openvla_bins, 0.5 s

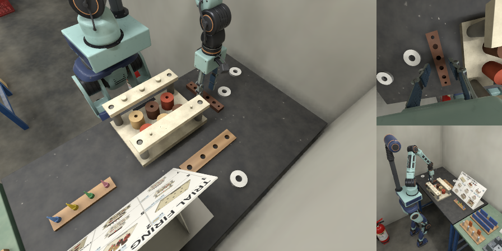R 71 -145 782, -2 55 84, -73 57 -39, 56. Base. Camera 628, 3 -54 -84

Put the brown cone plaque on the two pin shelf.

126 139 144 128 128 128 104 128 128 128
